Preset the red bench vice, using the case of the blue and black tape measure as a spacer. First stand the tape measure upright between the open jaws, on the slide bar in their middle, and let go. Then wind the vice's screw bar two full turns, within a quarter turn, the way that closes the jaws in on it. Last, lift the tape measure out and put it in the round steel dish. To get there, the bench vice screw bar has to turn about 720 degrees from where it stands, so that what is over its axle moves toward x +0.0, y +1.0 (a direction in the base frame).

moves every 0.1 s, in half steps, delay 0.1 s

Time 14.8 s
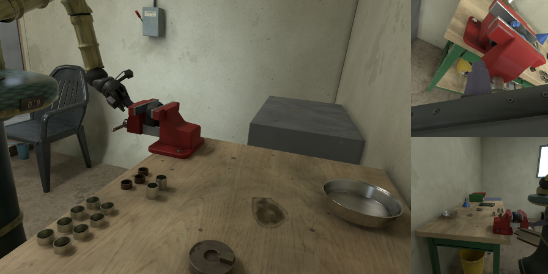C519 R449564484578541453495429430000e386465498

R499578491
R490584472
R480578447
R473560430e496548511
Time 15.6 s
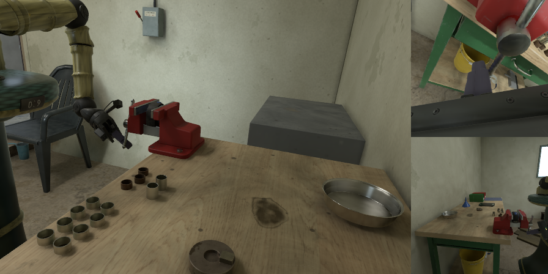C519 R442586464579540454495429430000e387486504

R475420441e523418474
R491400470499502502500
R504396501
R515404532
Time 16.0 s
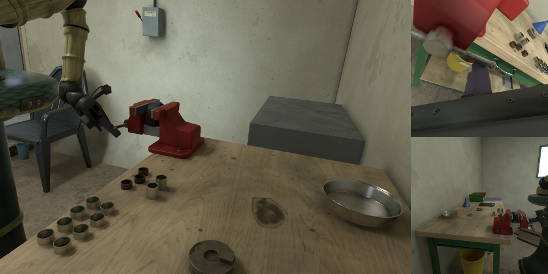C519 R438570453578542454497429430000e388470499

R525422557
R534448576
R537474590
R538510595
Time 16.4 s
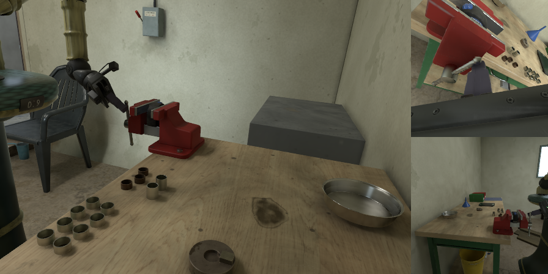C519 R441555461578542453497428430000e388452490

R536542588
R529570571
R520588549
R508600520
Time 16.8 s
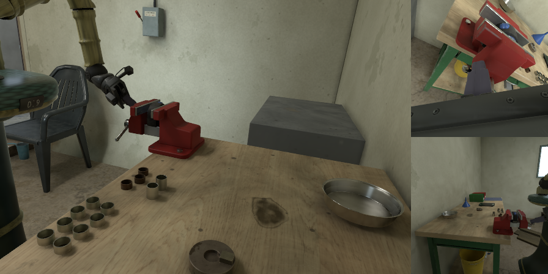C519 R449562481578541452495428431000e391462495

R495600490
R482588458
R475574437
R468548420e490540511
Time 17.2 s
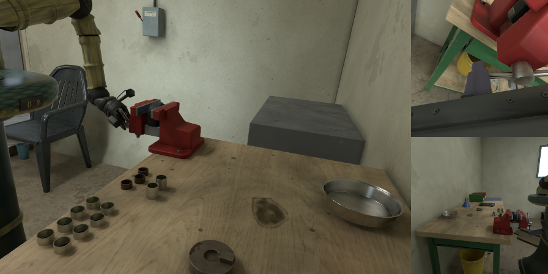C519 R449581478578540453495428431000e392481502

R464514406e487518506
R462478405e485488501
R467448415
R473428434
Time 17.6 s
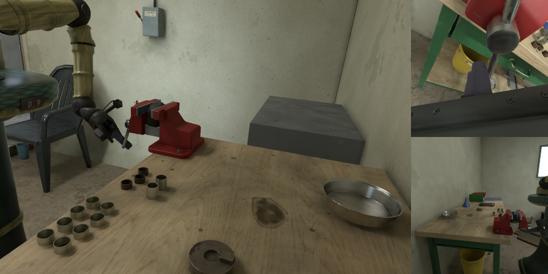C519 R443585461579540454496428430000e389485503

R482406454
R496396486
R509400518
R522414547
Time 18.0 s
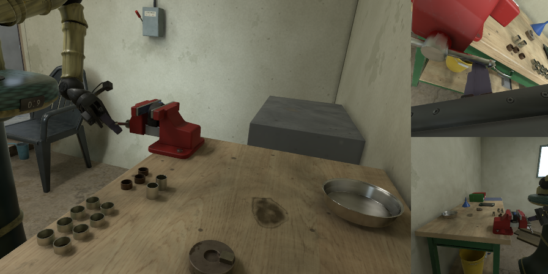C519 R439567452578542454497428430000e386467498

R530434569
R536462583
R539490593
R535520585
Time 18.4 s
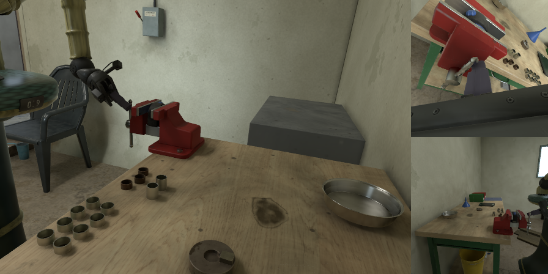C519 R445554466578542453496428430000e386452491

R528538568
R520542549
R514540534
R508532521
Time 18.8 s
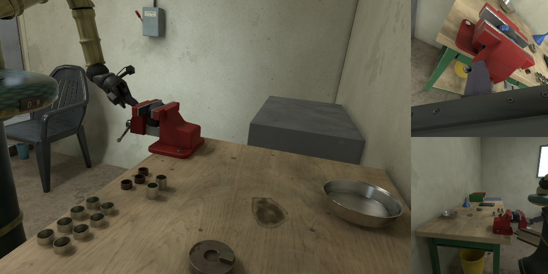C519 R451560480578541452496428431000e389461495

R503522511
hold
R499504502
hold
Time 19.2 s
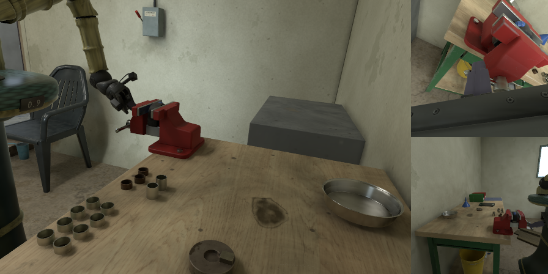C519 R452565482578541453496428431000e390466497

hold
hold
R491478503509504503500
R482454504519510506516
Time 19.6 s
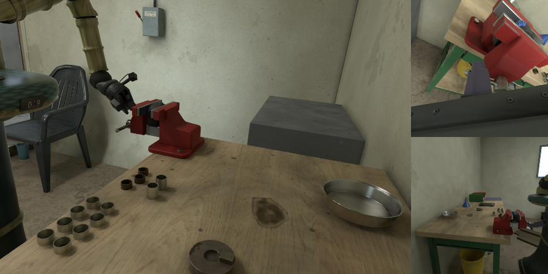C519 R452565483578541453496428430000e390466497

R482436498527514509500
R490430492530516512525
R496428486532518513500
R499434483532518513514
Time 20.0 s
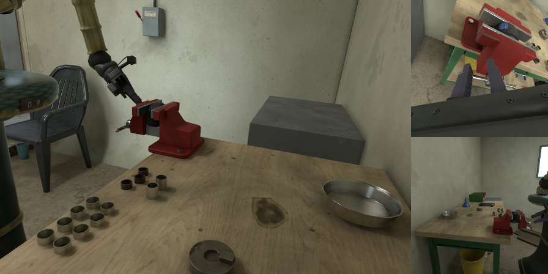C519 R448553483571555455493442419030e391448486

R503444478532516513500
R508454475530516512513
R512464470530518512500
R516474465532518513515
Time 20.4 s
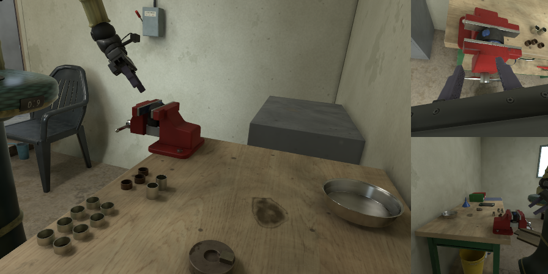C519 R449540478559571462487462408058e393430469

R522482459532516513500
R528492454530516512515
R534508454532516513500
R537522459530516512508
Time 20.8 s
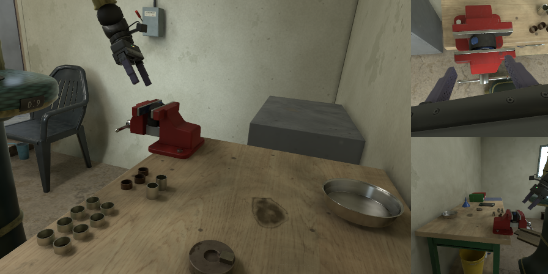C519 R454536469548584474477483404088e397421454

R533530471524514510500
R526530485516510508500
R515518494509504503500
hold
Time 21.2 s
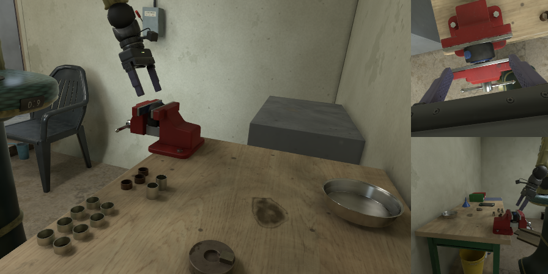C519 R460541463539591485468498405096e405422448

R498500499
hold
R502504501499500502497
R510518495
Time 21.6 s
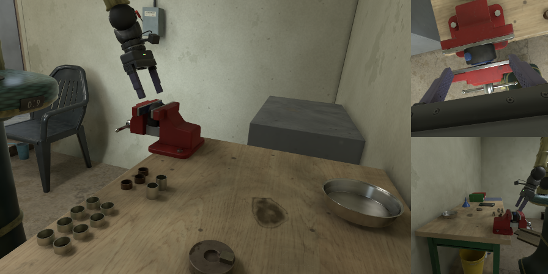C519 R462543463538591487468501405096e405422448

R518536491498500499500
R520544492
R519546494500500500497
R516542495
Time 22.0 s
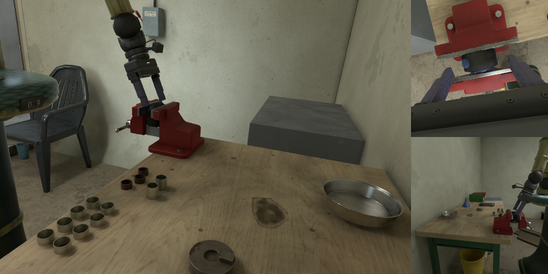C519 R464548461538592486468499405093e409427454

R513534494
R505520497
hold
hold
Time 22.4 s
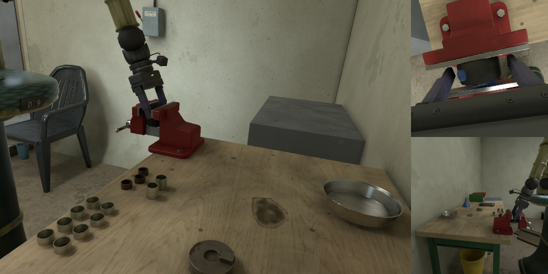C519 R468557460538592487467500405090e412433461

R501498498500500500460
R500498500500500500460
R500500500500500500460
R500500500500500500490
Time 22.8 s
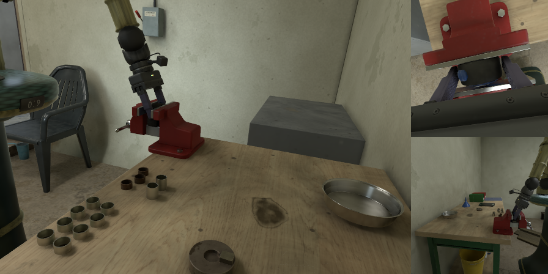C519 R468557460538592487467500405071e412433461

R500500500500500500490
R500500500500500500490
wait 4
R497478501
R495454503
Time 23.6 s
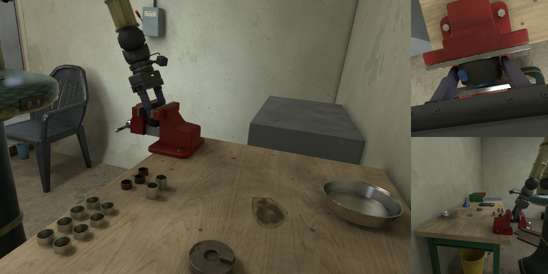C519 R468557460538592487467500405071e412433461

R496430501
R501414496501500498500
R520414485499498496500
R541426471499496496500
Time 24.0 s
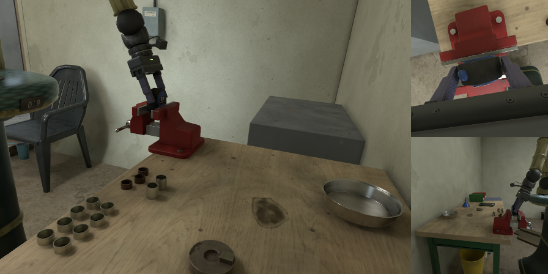C519 R467546460538592487468500405071e409423447

R564458454497496495500
R579488440498496493500
R587502436498496493500e544514475
R585504435498498493500e549518472
